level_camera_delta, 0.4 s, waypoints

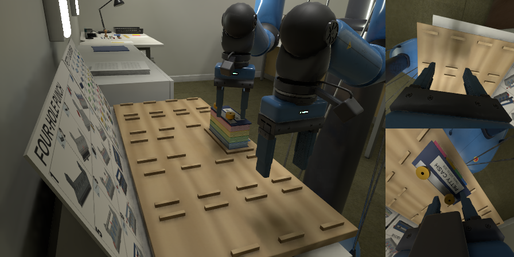R 108 252 670, 0 100 0, 99 0 -16, 50. L 166 251 416, 0 100 0, -94 0 -34, 68. Base. Camera 372, 1 41 91, 100 -3 0

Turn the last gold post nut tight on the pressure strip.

R470480550499448499500 L499500500500500501500 B500500500
